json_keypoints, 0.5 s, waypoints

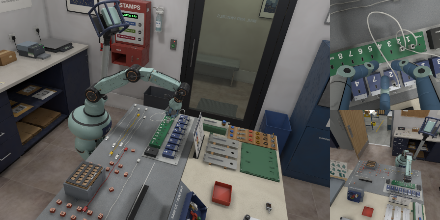R 544 49 1051, -33 13 -94, 67 73 -13, 27, tips 0 -21 147, 19 11 147, -18 11 147. Base. Camera 885 -1425 2023, -21 82 -53, 95 30 8
{"arm": {"points": [583.4, 32.6, 1163.3, 528.5, 31.6, 1054.1, 559.6, 65.9, 1048.1], "thumb": [0.0, -21.4, 146.8], "index": [18.6, 10.6, 146.7], "middle": [-18.5, 10.6, 146.9]}, "base": [0.0, 0.0, 0.000]}

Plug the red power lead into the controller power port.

{"arm": {"points": [541.8, -98.2, 1147.4, 466.0, -59.6, 1059.7, 507.2, -47.1, 1041.9], "thumb": [0.0, -20.7, 146.1], "index": [18.5, 10.5, 146.7], "middle": [-18.7, 10.8, 147.0]}, "base": [0.1, 0.1, 0.000]}
